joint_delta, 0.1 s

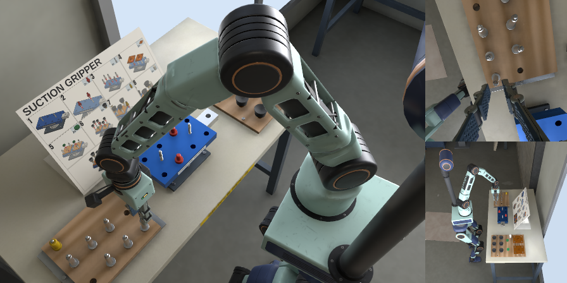R joints -42 29 -12 116 10 36 -58, 398 229 914, 0 0 -100, 99 -14 0, 28. Torso joints 383. Base. Camera 43 483 1794, 29 -50 -82, -86 -51 0

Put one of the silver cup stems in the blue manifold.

R503498502504502495497500 B500500500
